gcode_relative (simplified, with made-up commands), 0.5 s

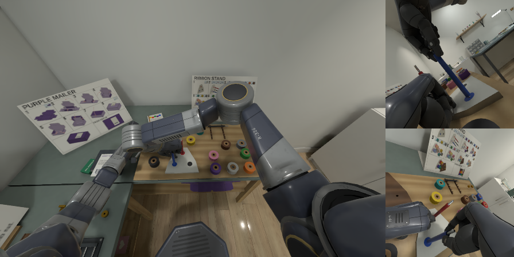R 440 33 139, 1 0 -100, 54 -84 0, 0, tips 15 36 124, 16 57 126, 7 45 63, -10 43 56, -22 41 51. L 483 24 29, -17 -63 -76, 21 73 -65, 0, tips 21 -44 80, 18 -45 124, 6 -44 75, -10 -40 66, -23 -38 59. Base. Camera 108 -12 641, 67 -10 -73, -15 -99 0

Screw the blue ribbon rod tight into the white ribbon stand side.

T1 G91 G1 X1.2 Y0.9 Z-0.4 A-0.1 B0.0 C25.3 S6.0
T1 M100 (thumb) -4.6 -22.6 6.4
T1 M100 (index) -3.3 20.8 6.4
T2 G91 G1 X0.1 Y0.4 Z-0.1
T2 M100 (index) -0.4 -2.2 0.8
